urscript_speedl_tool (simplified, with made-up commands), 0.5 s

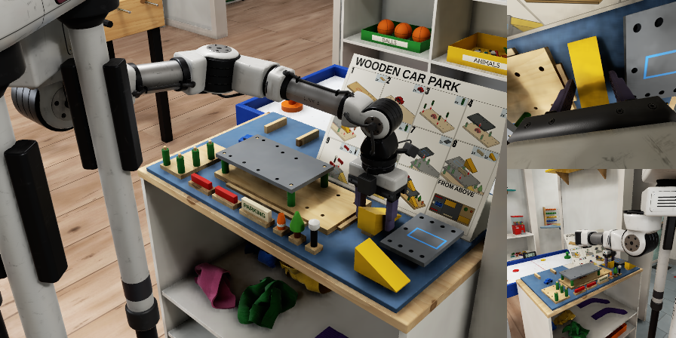R 219 714 1052, 0 100 0, 69 0 -72, 62. Base. Camera 757, -2 49 87, 100 4 0

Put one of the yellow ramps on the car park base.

speedl(in_tool([0.000, 0.000, 0.000, 0.00, 0.00, 0.00]), a=5)
rq_move(177)
set_base([0.000, 0.000, 0.000])
